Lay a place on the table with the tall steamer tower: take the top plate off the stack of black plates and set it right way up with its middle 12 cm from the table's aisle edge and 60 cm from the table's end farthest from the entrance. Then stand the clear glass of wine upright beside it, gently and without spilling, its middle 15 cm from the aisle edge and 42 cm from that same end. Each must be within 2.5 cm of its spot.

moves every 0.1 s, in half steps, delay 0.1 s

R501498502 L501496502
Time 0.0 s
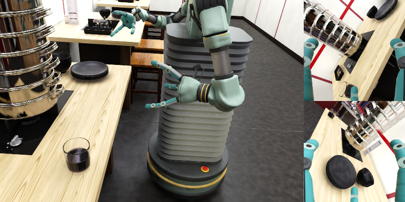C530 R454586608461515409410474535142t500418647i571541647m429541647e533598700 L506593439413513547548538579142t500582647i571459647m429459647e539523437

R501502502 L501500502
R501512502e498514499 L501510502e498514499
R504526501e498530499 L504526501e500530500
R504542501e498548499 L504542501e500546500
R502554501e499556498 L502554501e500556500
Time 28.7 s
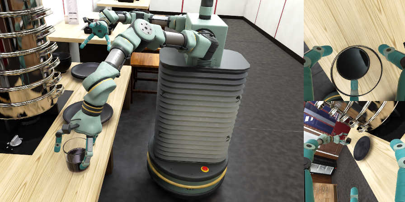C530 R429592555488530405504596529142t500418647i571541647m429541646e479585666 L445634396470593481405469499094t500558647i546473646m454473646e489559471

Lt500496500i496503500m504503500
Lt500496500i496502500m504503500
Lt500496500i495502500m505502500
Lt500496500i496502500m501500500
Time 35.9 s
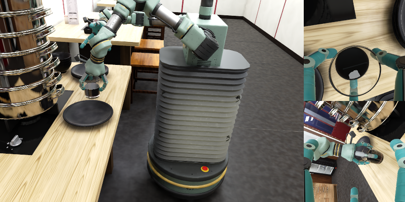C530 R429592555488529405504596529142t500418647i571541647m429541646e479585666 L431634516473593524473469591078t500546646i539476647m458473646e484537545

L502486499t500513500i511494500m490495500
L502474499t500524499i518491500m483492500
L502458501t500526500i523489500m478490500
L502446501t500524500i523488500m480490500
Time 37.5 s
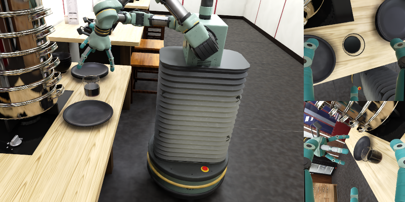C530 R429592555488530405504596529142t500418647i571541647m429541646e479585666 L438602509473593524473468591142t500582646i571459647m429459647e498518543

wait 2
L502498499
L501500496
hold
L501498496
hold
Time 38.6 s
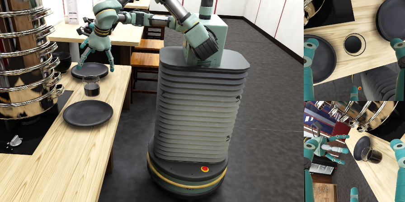C530 R429592555488530405504596529142t500418647i571541647m429541646e479585666 L438602509473593524473468591142t500582646i571459647m429459647e498518542

hold
hold
hold
hold
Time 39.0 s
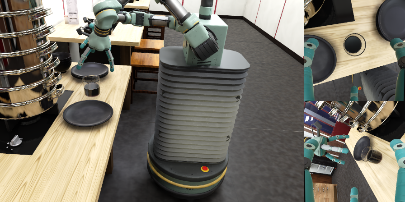C530 R429592555488530405504596529142t500418647i571541647m429541646e479585666 L438602509473593524473468591142t500582646i571459647m429459647e498518542

done
